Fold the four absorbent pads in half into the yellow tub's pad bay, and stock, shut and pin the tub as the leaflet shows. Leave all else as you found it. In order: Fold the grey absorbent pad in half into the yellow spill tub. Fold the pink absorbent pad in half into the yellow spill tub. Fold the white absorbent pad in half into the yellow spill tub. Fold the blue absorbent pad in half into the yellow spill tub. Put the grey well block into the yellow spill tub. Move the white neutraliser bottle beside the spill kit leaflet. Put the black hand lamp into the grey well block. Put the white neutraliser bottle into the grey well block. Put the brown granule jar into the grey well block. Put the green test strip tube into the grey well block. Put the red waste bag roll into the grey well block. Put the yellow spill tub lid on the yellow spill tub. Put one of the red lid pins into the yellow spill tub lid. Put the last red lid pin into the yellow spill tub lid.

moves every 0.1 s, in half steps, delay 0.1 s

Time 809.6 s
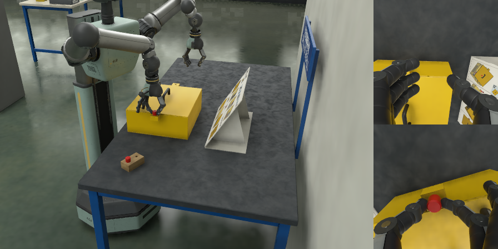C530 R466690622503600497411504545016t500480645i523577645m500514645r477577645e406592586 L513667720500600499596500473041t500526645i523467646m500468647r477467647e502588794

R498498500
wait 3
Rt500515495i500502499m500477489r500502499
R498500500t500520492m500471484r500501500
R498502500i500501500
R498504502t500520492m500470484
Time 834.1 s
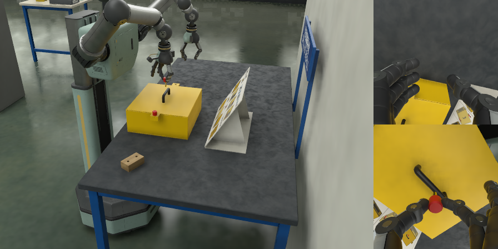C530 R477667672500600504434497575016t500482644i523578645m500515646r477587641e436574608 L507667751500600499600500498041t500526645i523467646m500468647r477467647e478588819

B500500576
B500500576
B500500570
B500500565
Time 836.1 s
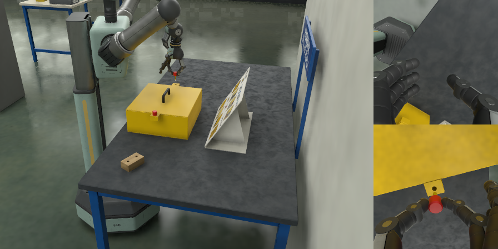C530 R487677714498600503408497540016t500482644i523578645m500515646r477587641e482579640 L480667797501600499591500542041t500526645i523467646m500468647r477467647e424588847

R497518497
R498512498
R498506498
hold
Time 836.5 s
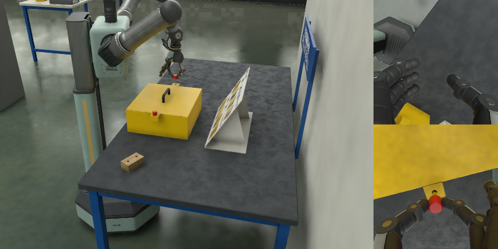C530 R487681713498600503408497540016t500482644i523578645m500515646r477587641e484582641 L480667797501600499591500542041t500526645i523467646m500468647r477467647e424588847

hold
hold
R498500498
R498502500
R498504500
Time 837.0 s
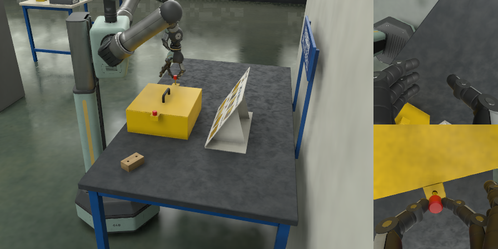C530 R487682713498600503408497540016t500482644i523578645m500515646r477587641e484582641 L480667797501600499591500542041t500526645i523467646m500468647r477467647e424588847

R498506500
R498508498
R498508498
R497508497
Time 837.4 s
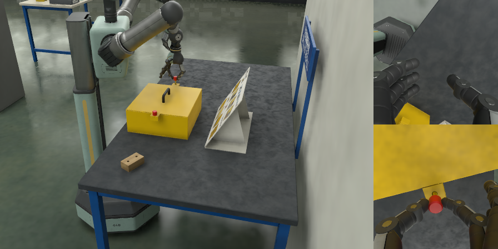C530 R487684714498600503408497540016t500482644i523578645m500515646r477587641e485583642 L480667797501600499591500542041t500526645i523467646m500468647r477467647e424588847

R497508497e501500504
R498506498
R498506500
R498504498
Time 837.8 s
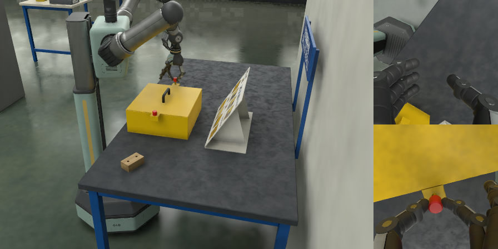C530 R487685714498600503408497540016t500482644i523578645m500515646r477587641e485583642 L480667797501600499591500542041t500526645i523467646m500468647r477467647e424588847

R498502498t500512496m500480491
R498500498
hold
hold
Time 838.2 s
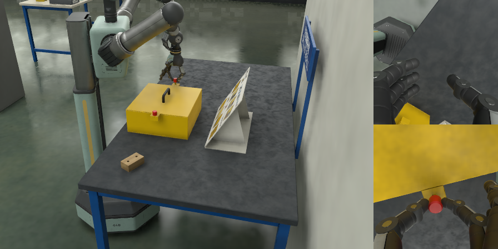C530 R487686714498600503408497540016t500482645i523578645m500515646r477587641e485583643 L480667797501600499591500542041t500526645i523467646m500468647r477467647e424588847

R498500498
R498504498
R498506498
R497508497
R497510497
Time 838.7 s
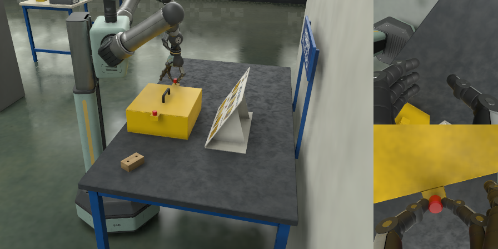C530 R487687714498600503408497540016t500482645i523578645m500515646r477587641e486584643 L480667797501600499591500542041t500526645i523467646m500468647r477467647e424588847

R498512498
R498510498
R498508498
R498506498
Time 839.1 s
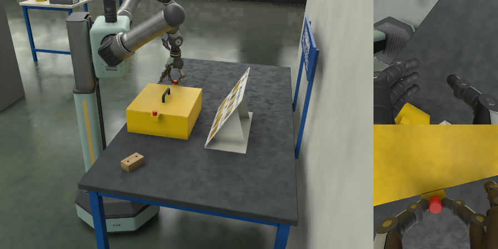C530 R487690714498600503408497540016t500482645i523578645m500515646r477587641e487585643 L480667797501600499591500542041t500526645i523467646m500468647r477467647e424588847

R498504498
R497504497
hold
hold
R497502497t500506498m500490496
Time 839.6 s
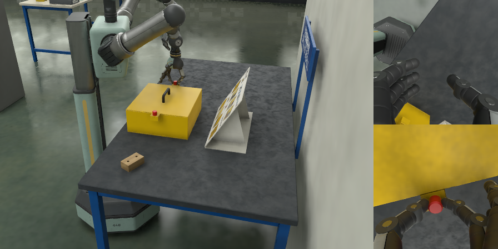C530 R487690714499600503408497540015t500482645i523578645m500515646r477587641e487586644 L480667797501600499591500542041t500526645i523467646m500468647r477467647e424588847

R497500497t500499500m500499500
Rm500501500
hold
Rt500499500m500501500
R498500498
Rt500495500i500502499m500505500r500501499
Rt500490500i500513493m500509500r500508494
Rt500484500i500518489m500512500r500512491
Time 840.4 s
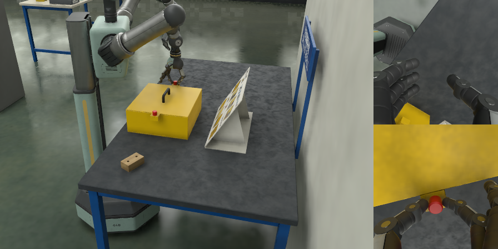C530 R487690714498600503408497540021t500479645i523578645m500518647r477587641e487586644 L480667797501600499591500542041t500526645i523467646m500468647r477467647e424588847

Ri500518488
Rt500494500i500512491r500509493
Rt500499500i500508494r500506495
Rt500500501i500505496m500503500
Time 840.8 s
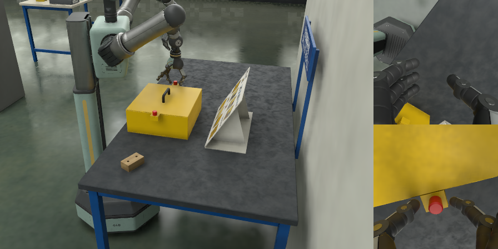C530 R487691714498600503408497540046t500466645i523597633m500529647r477598633e487586644 L480667797501600499591500542041t500526645i523467646m500468647r477467647e424588847

R498494498t500496500m500506500
R498488498t500493500i500501499m500509500
R498478498t500490500m500511500
R498470498t500488500m500512500
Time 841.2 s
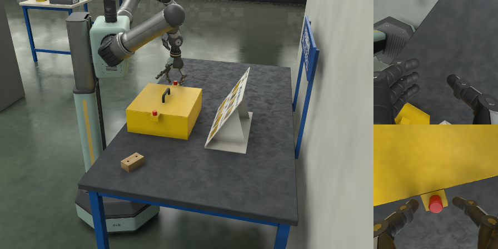C530 R487689714498600503408497540053t500464645i523602630m500535647r477602630e487586643 L480667797501600499591500542041t500526645i523467646m500468647r477467647e424588847

R498460498t500487500m500512500
R497452497t500488500m500512500e478474489
R491442494m500508500e471466483
R488432491
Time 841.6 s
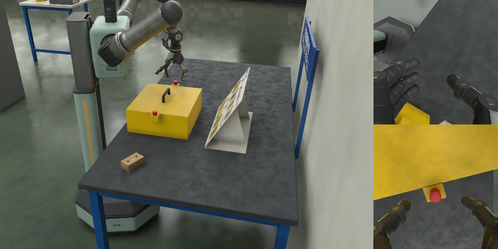C530 R487681713498600503408497540080t500451645i523602629m500549647r477602629e483581641 L480667797501600499591500542041t500526645i523467646m500468647r477467647e424588847

R486424489
R487424487
R486428489500500500500
R486432489
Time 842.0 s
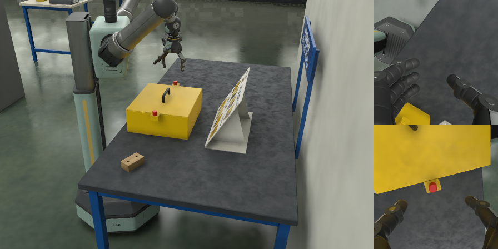C530 R484666712499600504408497540088t500446645i523602629m500553647r477602629e476574636 L480667797501600499591500542041t500526645i523467646m500468647r477467647e424588847

R488448491e472476489
R492466492
R497484497
R498496498
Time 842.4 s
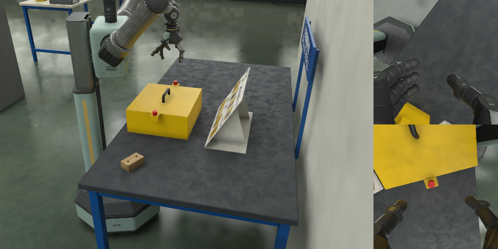C530 R482654710499600504408497540089t500446645i523602629m500553647r477602629e470569633 L480667797501600499591500542041t500526645i523467646m500468647r477467647e424588847

hold
hold
hold
hold
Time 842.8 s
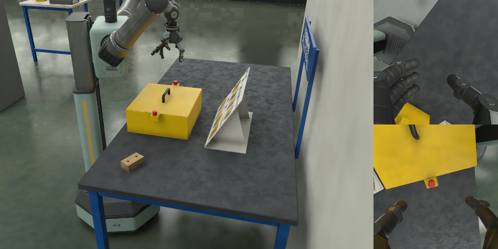C530 R482654710499600504408497540089t500446645i523602629m500553647r477602629e470569633 L480667797501600499591500542041t500526645i523467646m500468647r477467647e424588847

hold
hold
hold
hold
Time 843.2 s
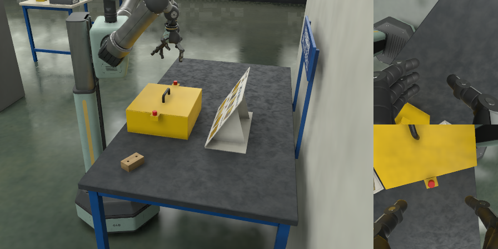C530 R482654710499600504408497540089t500446645i523602629m500553647r477602629e470569633 L480667797501600499591500542041t500526645i523467646m500468647r477467647e424588847

hold
hold
hold
hold
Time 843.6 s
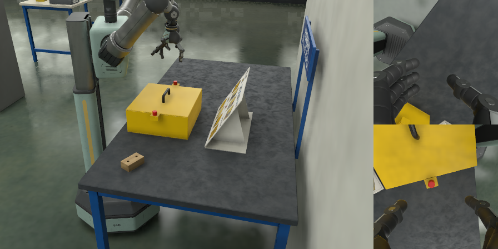C530 R482654710499600504408497540089t500446645i523602629m500553647r477602629e470569633 L480667797501600499591500542041t500526645i523467646m500468647r477467647e424588847

done
